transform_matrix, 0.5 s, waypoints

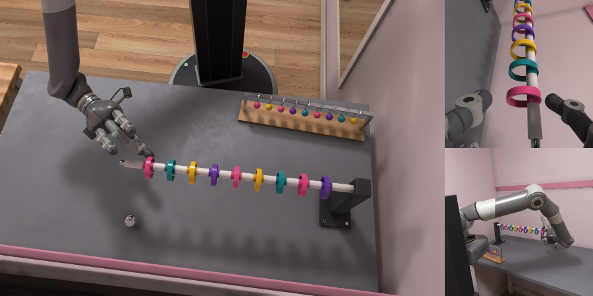R 600 -334 987, 78 61 -13, 24 -10 97, 66, tips 0 -46 176, 30 124 157, 0 44 178, -30 124 157. Base. Camera 957 -191 1784, -37 7 -92, 20 98 0
matrix: -0.579 0.244 0.778 0.600 0.784 -0.097 0.613 -0.334 0.225 0.965 -0.135 0.987; gripper: 0.066; thumb: 0.000 -0.046 0.176; index: 0.030 0.124 0.157; middle: 0.000 0.044 0.178; ring: -0.030 0.124 0.157
base: 0.000 0.000 0.000

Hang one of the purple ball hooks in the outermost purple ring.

matrix: -0.669 0.155 0.727 0.581 0.739 0.039 0.672 -0.257 0.076 0.987 -0.141 0.978; gripper: 0.042; thumb: 0.000 -0.034 0.176; middle: 0.000 0.032 0.178
